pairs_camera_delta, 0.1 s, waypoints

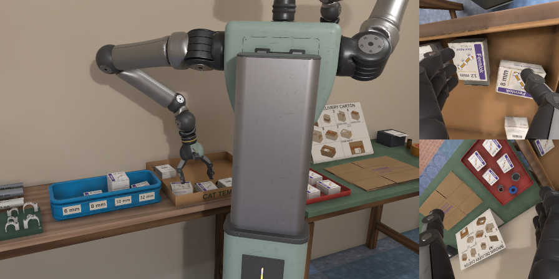R 462 -277 1559, -2 95 30, -98 -8 20, 126, tips 0 -75 145, 23 74 147, 0 74 147, -23 74 147. L -52 147 1526, 16 93 33, -96 23 -15, 91, tips 0 55 145, 23 -54 147, 0 -54 147, -23 -54 147. Base. Camera 1488, 2 -95 -30

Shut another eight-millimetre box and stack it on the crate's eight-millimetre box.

R: position x=+0 y=+0 z=+0 rotation rx=+0.0 ry=+0.0 rz=+0.1 middle middle_x=+0 middle_y=+0 middle_z=+0 ring ring_x=+0 ring_y=+0 ring_z=+0 | L: position x=+0 y=+12 z=+5 rotation rx=+0.0 ry=+0.0 rz=+0.0 grip=+1 thumb thumb_x=+0 thumb_y=+0 thumb_z=+0 index index_x=+0 index_y=+0 index_z=+0 middle middle_x=+0 middle_y=+0 middle_z=+0 ring ring_x=+0 ring_y=+0 ring_z=+0 | base forward=+0 left=+0 turn_left=+0.0
